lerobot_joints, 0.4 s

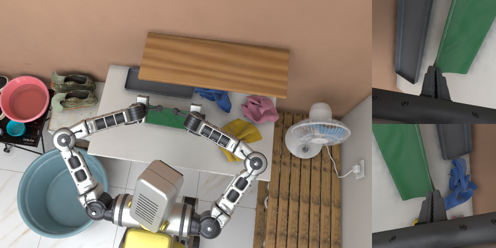R joints 109 31 -94 101 -102 82 -20, 526 -98 904, 51 0 -86, 86 0 51, 2. L joints 125 34 -115 103 -92 67 -22, 531 136 901, 52 1 -86, -86 0 -52, 2. Torso joints 221. Base. Camera -19 -168 2320, 32 7 -94, 16 -99 -2
{"right_j1.pos": 109.4, "right_j2.pos": 31.5, "right_j3.pos": -93.8, "right_j4.pos": 100.8, "right_j5.pos": -101.5, "right_j6.pos": 82.1, "right_j7.pos": -19.7, "right_grip.pos": 2, "left_j1.pos": 125.3, "left_j2.pos": 34.0, "left_j3.pos": -115.1, "left_j4.pos": 102.5, "left_j5.pos": -91.7, "left_j6.pos": 67.3, "left_j7.pos": -21.8, "left_grip.pos": 2, "t1.pos": 221.2, "forward.pos": 0.0, "left.pos": 0.0, "turn_left.pos": 0.0}

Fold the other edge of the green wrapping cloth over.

{"right_j1.pos": 105.5, "right_j2.pos": 28.2, "right_j3.pos": -95.0, "right_j4.pos": 91.3, "right_j5.pos": -100.8, "right_j6.pos": 79.7, "right_j7.pos": -25.8, "right_grip.pos": 0, "left_j1.pos": 120.4, "left_j2.pos": 30.1, "left_j3.pos": -116.7, "left_j4.pos": 92.9, "left_j5.pos": -88.7, "left_j6.pos": 64.7, "left_j7.pos": -27.9, "left_grip.pos": 0, "t1.pos": 221.1, "forward.pos": 0.0, "left.pos": 0.0, "turn_left.pos": 0.0}
